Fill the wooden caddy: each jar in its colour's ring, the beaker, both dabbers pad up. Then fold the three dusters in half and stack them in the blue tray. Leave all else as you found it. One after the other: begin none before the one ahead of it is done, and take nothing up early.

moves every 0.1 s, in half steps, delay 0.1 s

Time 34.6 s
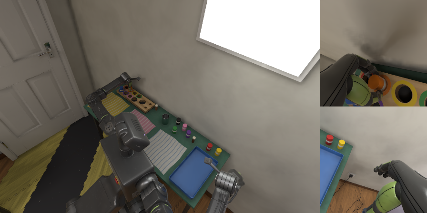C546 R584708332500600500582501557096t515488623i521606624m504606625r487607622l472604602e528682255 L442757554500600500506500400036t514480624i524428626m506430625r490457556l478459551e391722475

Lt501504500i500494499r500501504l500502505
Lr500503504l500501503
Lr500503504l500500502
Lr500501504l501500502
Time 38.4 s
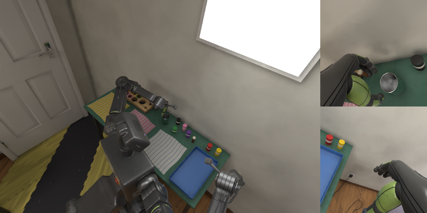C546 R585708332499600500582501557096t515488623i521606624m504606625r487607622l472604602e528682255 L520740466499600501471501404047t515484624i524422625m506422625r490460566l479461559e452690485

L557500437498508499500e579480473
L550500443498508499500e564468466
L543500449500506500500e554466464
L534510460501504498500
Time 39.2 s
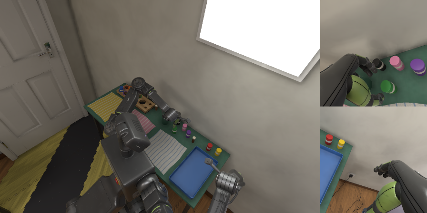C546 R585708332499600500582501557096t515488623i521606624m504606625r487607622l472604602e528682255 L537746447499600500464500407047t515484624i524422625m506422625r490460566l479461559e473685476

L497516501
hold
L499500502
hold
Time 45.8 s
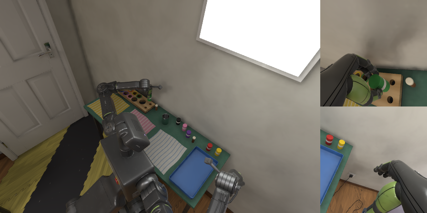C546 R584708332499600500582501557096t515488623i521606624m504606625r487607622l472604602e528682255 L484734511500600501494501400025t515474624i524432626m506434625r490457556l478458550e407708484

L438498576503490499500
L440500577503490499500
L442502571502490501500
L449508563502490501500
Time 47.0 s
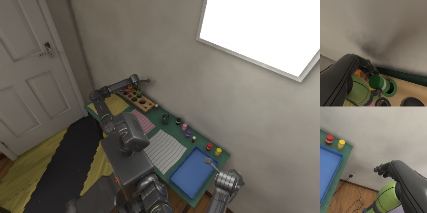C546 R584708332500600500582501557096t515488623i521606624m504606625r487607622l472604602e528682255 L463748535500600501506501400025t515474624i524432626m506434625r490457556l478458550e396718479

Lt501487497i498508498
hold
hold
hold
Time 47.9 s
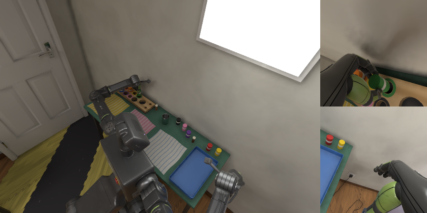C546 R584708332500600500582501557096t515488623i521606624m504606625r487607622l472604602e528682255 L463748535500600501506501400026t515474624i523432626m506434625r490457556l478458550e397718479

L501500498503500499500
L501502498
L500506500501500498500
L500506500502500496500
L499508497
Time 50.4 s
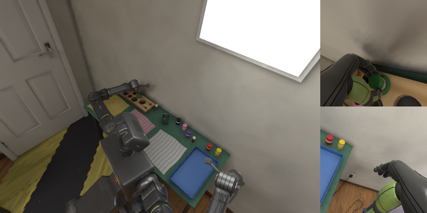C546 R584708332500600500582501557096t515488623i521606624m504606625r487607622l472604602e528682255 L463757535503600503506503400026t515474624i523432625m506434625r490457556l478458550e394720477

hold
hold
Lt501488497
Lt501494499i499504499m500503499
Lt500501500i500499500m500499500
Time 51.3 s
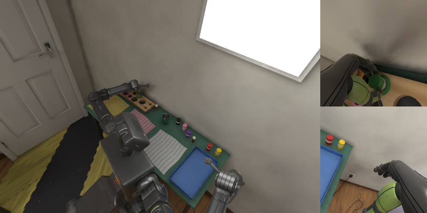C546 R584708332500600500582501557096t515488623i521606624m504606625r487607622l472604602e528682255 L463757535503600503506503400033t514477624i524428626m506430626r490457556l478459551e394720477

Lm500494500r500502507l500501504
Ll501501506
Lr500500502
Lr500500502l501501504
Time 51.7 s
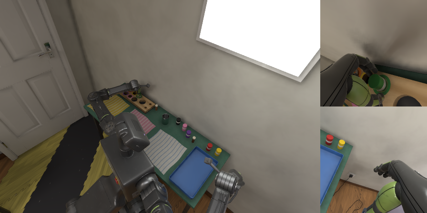C546 R584708332500600500582501557096t515488623i521606624m504606625r487607622l472604602e528682255 L463757535503600503506503400047t515484624i524422626m506422626r490459563l479461558e394720477

Lr500500502
Ll500500501
Lr500500502
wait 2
L501492498
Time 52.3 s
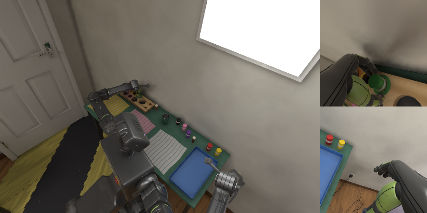C546 R584708332500600500582501557096t515488623i521606624m504606625r487607622l472604602e528682255 L463757535503600503506503400047t515484624i524422626m506422626r490459566l479461560e394720477

L501478498
L502466501
L502456501
L505448498
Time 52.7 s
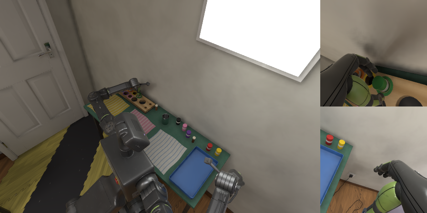C546 R584708332500600500582501557096t515488623i521606624m504606625r487607622l472604602e528682255 L463751535503600503506503400047t515484624i524422626m506422626r490459566l479461560e394719477

L509442493
L524452480500504500500
L543472460499508502500
L558488444499510502500
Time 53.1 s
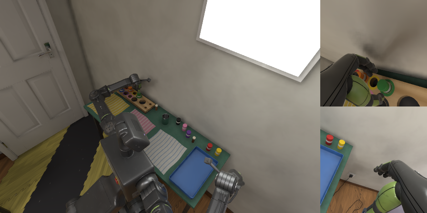C546 R584708332500600500582501557096t515488623i521606624m504606625r487607622l472604602e528682255 L468741530503600503503503400047t515484624i524422626m506422626r490459566l479461560e398716480

L568496437500512500500
L572498433500514500500
L570498432499512502500
L570500432499512502500e544472519
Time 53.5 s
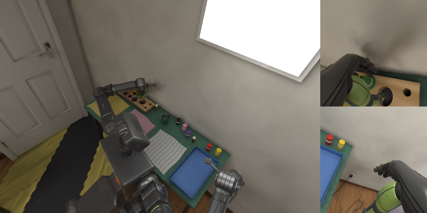C546 R584708332500600500582501557096t515488623i521606624m504606625r487607622l472604602e528682255 L483740516502600503494503400047t515484624i524422626m506422626r490459566l479461560e406712483

L572500433499512502500e553464518
L570498432497512501500
L569498434498514499500
L569500434500514500500
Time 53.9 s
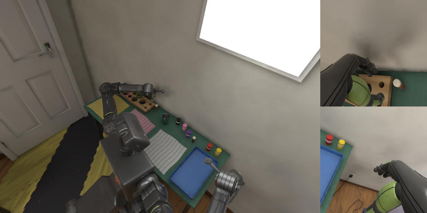C546 R584708332500600500582501557096t515488623i521606624m504606625r487607622l472604602e528682255 L498740501502600502485503401047t515484624i524422626m506422626r490459566l479461560e418705487

L569500434499512502500
L570498432497512501500
L570498432498512499500e578468500
L569500434498512499500
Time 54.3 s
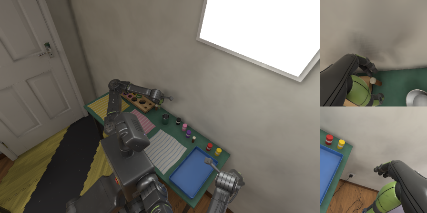C546 R584708332499600500582501557096t515488623i521606624m504606625r487607622l472604602e528682255 L513741486501600502476502403047t515484624i524422626m506422626r490459566l479461560e435699489

L569498434500514500500
L569500434499514502500
L569498434498512499500
L567500433498512499500
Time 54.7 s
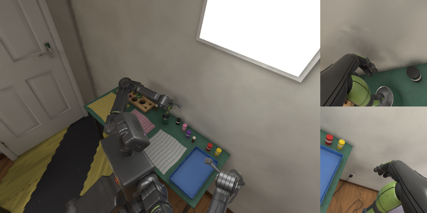C546 R585708332499600500582501557096t515488623i521606624m504606625r487607622l472604602e528682255 L529741471501600501466502406047t515484624i524422626m506422626r490459566l479461560e453694486

L567500433500512500500
L569498434500512500500e579482466
L569498434498514499500e574484464
L567498435498514499500
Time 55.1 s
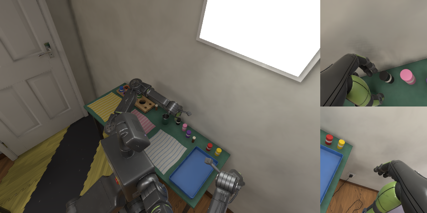C546 R585708332499600500582501557096t515488623i521606624m504606625r487607622l472604602e528682255 L544741456501600501457501410047t515484624i524422626m506422626r490459566l479461560e471690479

L567498435500512500500
L563504438500512500500
L557510442500512500500
L540526461498508499500
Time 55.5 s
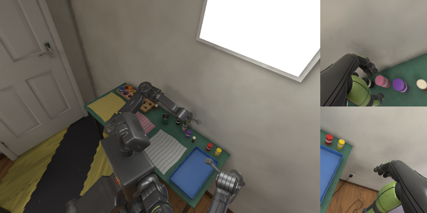C546 R585708332499600500582501557096t515488623i521606624m504606625r487607622l472604602e528682255 L558742442500600501449501414047t515484624i524422626m506422626r490459566l479461560e486690470

L521546481
L506554496
L498550499
L498542499
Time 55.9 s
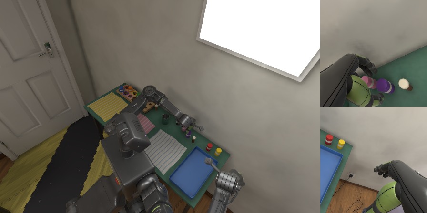C546 R585708332499600500582501557096t515488623i521606624m504606625r487607622l472604602e528682255 L561754439500600500448500414047t515484624i524422626m506422626r490459566l479461560e490696468

L497534501
L499524502
L499516502
L497510501
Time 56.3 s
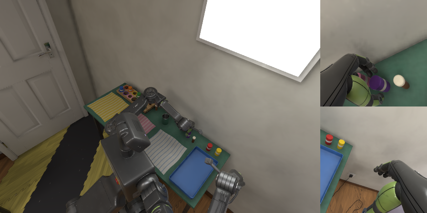C546 R585708332499600500582501557096t515488623i521606624m504606625r487607622l472604602e528682255 L561759439500600500448500414047t515484624i524422626m506422626r490459566l479461560e491699469

hold
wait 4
L497498503
hold
L497498501
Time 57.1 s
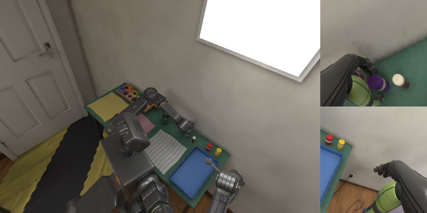C546 R585708332499600500582501557096t515488623i521606624m504606625r487607622l472604602e528682255 L561759439500600500448500414047t515484624i524422626m506422626r490459566l479461560e491699469

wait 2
Lt500495500i500505500m500506500
L497498501
Lt500495500i500506500m500506500
Lt500496500i500506500m500506500
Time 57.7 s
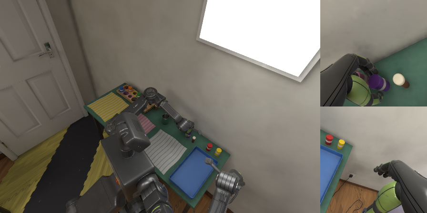C546 R585708332499600500582501557096t515488623i521606624m504606625r487607622l472604602e528682255 L561759439500600500448500415036t515479624i524428626m506429626r490459566l479461560e491699469

Lt500496500i500506500m500506500
Lt500496500i500506500m500506500
Lt500496500i500506500m500506500
Lt500501500i499501500m500506500
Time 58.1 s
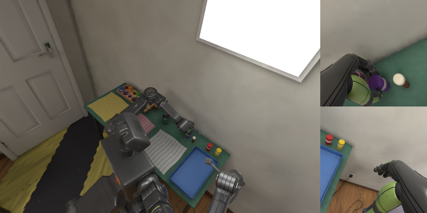C546 R585708332499600500582501557096t515488623i521606624m504606625r487607622l472604602e528682255 L561759439500600500448500414027t515477625i525434626m506436626r490459566l479461560e491699469

Lt500498499i499502499m500501499
Lt501492498i499504498m500502498r500500499l500500499
Lt501486497i499507498m500503497r500500497l501500497
Lt501488498i499506499
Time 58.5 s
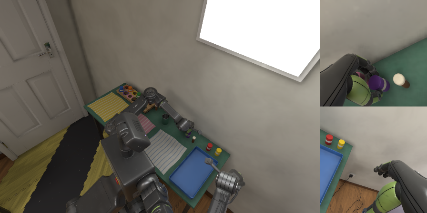C546 R585708332499600500582501557096t515488623i521606624m504606625r487607622l472604602e528682255 L561759439500600500448500414026t515476624i524434625m506436625r490459565l479461558e491699469

Lm500504499r500500497l501499497
Lr500500497l501500497
Li499507498l500500498
Lr500500497l500500498
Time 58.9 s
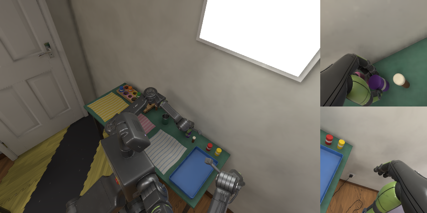C546 R585708332499600500582501557096t515488623i521606624m504606625r487607622l472604602e528682255 L561759439500600500448500414025t515476624i524434626m506436625r490460561l479461555e491699469

hold
L497496501r500499497l500499498
L498486499
L500474500
L499462502t501488498r500499498l500499499
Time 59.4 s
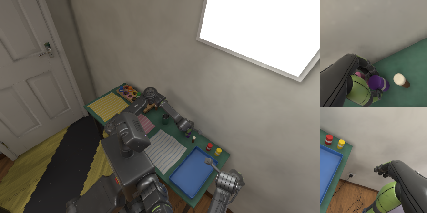C546 R585708332499600500582501557096t515488623i521606624m504606625r487607622l472604602e528682255 L561757439500600500448500414025t515476624i524434625m506437625r490459558l479460553e491698469

L497450501
L497438501t501488497l500499499
L497430503m500505498r499499499l500499499
L490424509t501487497
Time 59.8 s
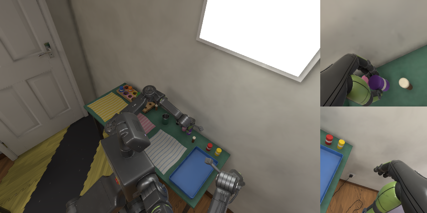C546 R585708332499600500582501557096t515488623i521606624m504606625r487607622l472604602e528682255 L561744439500600500448500415025t515476624i524434625m506436625r490458556l478458551e489692468

L474428520500498500500i499507498
L451454540500494500500
L430484557500490500500
L423498565498490499500
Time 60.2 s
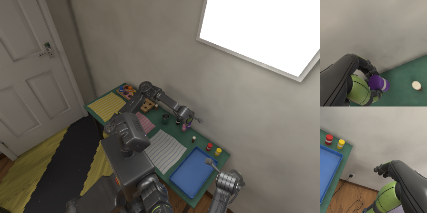C546 R585708332499600500582501557096t515488623i521606624m504606625r487607622l472604602e528682255 L553734445500600500451500413025t515476624i524434625m506437625r490457556l478458551e479687474

L423500565498490499500
L423498563500488500500t501485496i499508498
L422498562499488502500
L422500562497490501500
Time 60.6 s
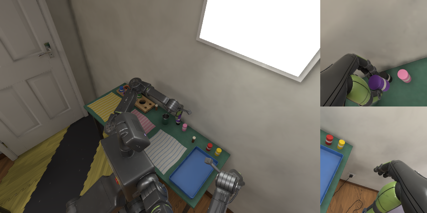C546 R585708332499600500582501557096t515488623i521606624m504606625r487607622l472604602e528682255 L536734459501600500458500409025t515475624i524434625m506437625r490457556l478458551e461690483

L423500565498490499500t501486497m500506498e409514525
L423498565500490500500
L423498563499490502500
L423500563499490502500
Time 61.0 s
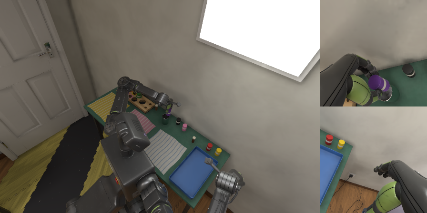C546 R584708332499600500582501557096t515488623i521606624m504606625r487607622l472604602e528682255 L517734475501600498466499406025t514475624i524434625m506437625r490457556l478458551e440694488

L423498563500488500500
L423498563498488499500
L423500563498490499500
L423500563500490500500
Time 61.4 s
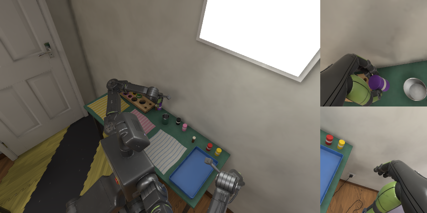C546 R584708332499600500582501557096t515488623i521606624m504606625r487607622l472604602e528682255 L500734488502600497474498403025t514475624i524434625m506437625r490457556l478458551e421702487

L425500564499490502500
L425498564499490502500
L425498564500488500500
L424500561500488500500
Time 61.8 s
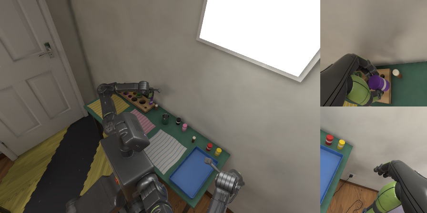C546 R584708332499600500582501557096t515488623i521606624m504606625r487607622l472604602e528682255 L484734502503600497482497402025t514475624i524434625m506437625r490457556l478458551e405711483

L424500561500490500500
L426498562498490499500
L426498562498490499500
L425500564500490500500
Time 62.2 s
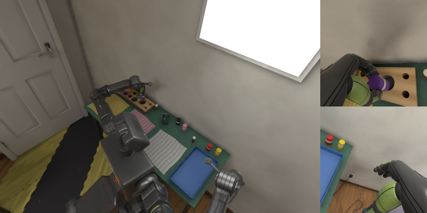C546 R584708332499600500582501557096t515488623i521606624m504606625r487607622l472604602e528682255 L467734516504600496489496401025t514475624i524434625m506437625r490457556l478458551e395717477

L425500564500488500500e475526481
L426500562499488502500e481524483
L426500562499490502500e486518487
L428498563500490500500
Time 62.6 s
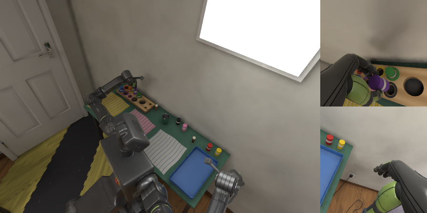C546 R584708332500600500582501557096t515488623i521606624m504606625r487607622l472604602e528682255 L452734528504600495497495400025t514475624i524434625m506437625r490457556l478458551e390722474

L427500560500490500500
L433502556500490500500
L442510549500490500500
L464528533
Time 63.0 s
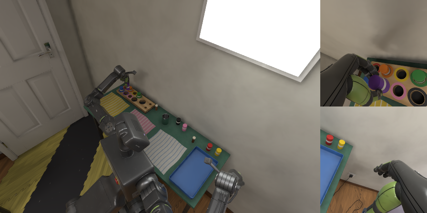C546 R584708332500600500582501557096t515488623i521606624m504606625r487607622l472604602e528682255 L435735542505600494505494400025t514475624i524434625m506437625r490457556l478458551e388723472

L485546515502498501500e487518486
L497546503e488522486
L502538501e489510489
L504528500e492504492
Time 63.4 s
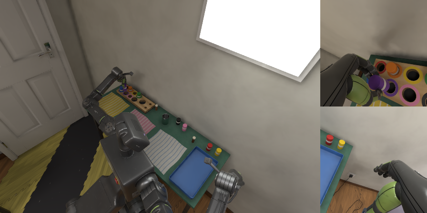C546 R584708332500600500582501557096t515488623i521606624m504606625r487607622l472604602e528682255 L432745544505600495506495400025t514475624i524434625m506437625r490457556l478458551e385726469

L504518500
L503506499
hold
hold
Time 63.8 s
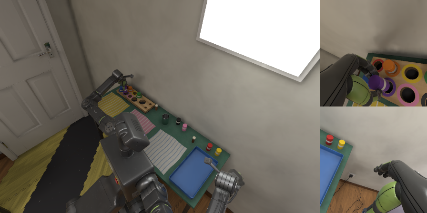C546 R584708332500600500582501557096t515488623i521606624m504606625r487607622l472604602e528682255 L432748544505600495506495400025t514475624i524434625m506437625r490457556l478458551e385727469

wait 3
L506500500
hold
L504498500
hold
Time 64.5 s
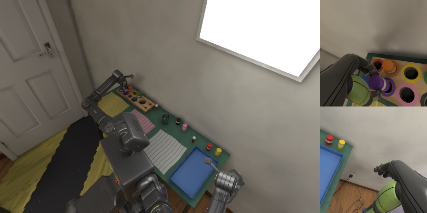C546 R584708332500600500582501557096t515488623i521606624m504606625r487607622l472604602e528682255 L433748544505600495506495400025t514475624i524434625m506437625r490457556l478458551e385727469

hold
L503500499
L503504499
L503508499501500503500
L503508499
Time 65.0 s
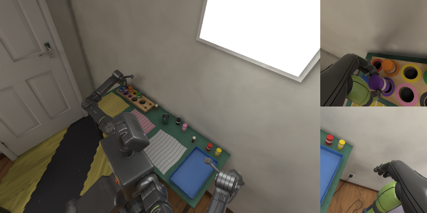C546 R584708332500600500582501557096t515488623i521606624m504606625r487607622l472604602e528682255 L433749544504600496506495400025t514475624i524434625m506437625r490457556l478458551e384727468

L503510499499500502500
L503510499
L503510499
L502510501
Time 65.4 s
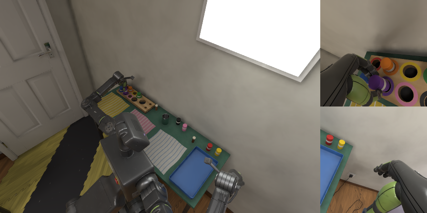C546 R584708332500600500582501557096t515488623i521606624m504606625r487607622l472604602e528682255 L433752544503600495506495400025t514475624i524434625m506437625r490457556l478458551e384727468

L502510501t502485496m500505498
L503508499
L503508499
L502508501
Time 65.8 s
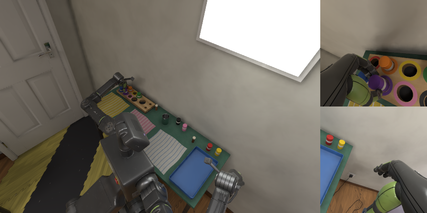C546 R584708332500600500582501557096t515488623i521606624m504606625r487607622l472604602e528682255 L433754544503600495506495400025t515475624i524434625m506436625r490457556l478458551e383727467

L504510502
L504510502
L503510499
L503508499
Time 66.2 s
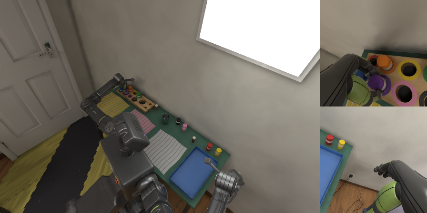C546 R584708332500600500582501557096t515488623i521606624m504606625r487607622l472604602e528682255 L433756544503600495506495400025t515475624i524434625m506436625r490457556l478458551e383728467

L502506501
L502506501
hold
L501504498
L502498501
